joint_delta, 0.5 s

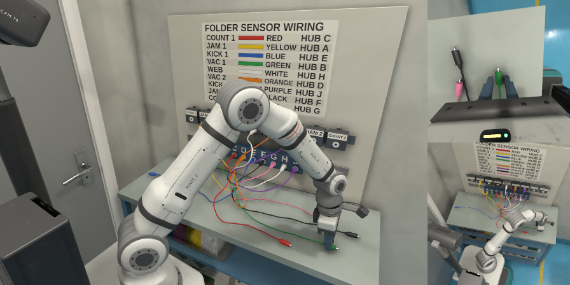R joints 38 34 106 -10 35 55, 478 -351 20, 2 -14 -99, -100 -8 -1, 24. Torso joints 464. Base. Camera -228 -434 671, 73 53 -43, 58 -82 -3

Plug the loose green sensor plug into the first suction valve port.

R500502501499498501476 B500500500
